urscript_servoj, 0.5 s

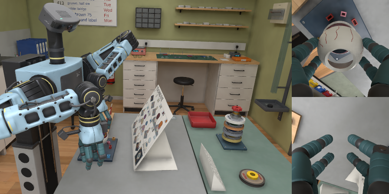R joints 117 91 -103 131 99 -101 -89, 340 -338 199, 0 0 -100, -64 77 0, 24, tips 19 -20 132, 19 20 131, -19 20 131, -19 -20 131. L joints 125 11 -109 134 -70 60 85, 229 3 138, 0 0 -100, 90 -44 0, 68, tips 19 42 130, 19 -42 130, -19 -41 130, -19 41 129. Torso joints 726. Base. Camera 596 -903 638, -15 93 -34, 98 17 3
servoj([2.0506, 1.5870, -1.8043, 2.2841, 1.7282, -1.7590, -1.5540]) # right
rq_move(201) # right
set_thumb([0.019, -0.020, 0.132]) # right
set_index([0.019, 0.020, 0.131]) # right
set_middle([-0.019, 0.020, 0.131]) # right
set_ring([-0.019, -0.020, 0.131]) # right
servoj([2.1836, 0.1955, -1.8997, 2.3389, -1.2244, 1.0424, 1.4922]) # left
rq_move(99) # left
set_thumb([0.019, 0.042, 0.130]) # left
set_index([0.019, -0.042, 0.130]) # left
set_middle([-0.019, -0.041, 0.130]) # left
set_ring([-0.019, 0.041, 0.129]) # left
set_torso([0.726])
set_base([0.000, 0.000, 0.0000])

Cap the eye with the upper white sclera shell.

servoj([2.0498, 1.5864, -1.8051, 2.2835, 1.7278, -1.7581, -1.5544]) # right
set_index([0.019, 0.020, 0.132]) # right
set_ring([-0.019, -0.021, 0.131]) # right
servoj([2.1629, 0.1803, -1.9460, 2.3475, -1.2814, 0.9981, 1.5155]) # left
rq_move(133) # left
set_thumb([0.019, 0.034, 0.130]) # left
set_index([0.019, -0.029, 0.129]) # left
set_middle([-0.019, -0.028, 0.129]) # left
set_ring([-0.019, 0.029, 0.128]) # left
set_base([0.000, 0.000, 0.0003])
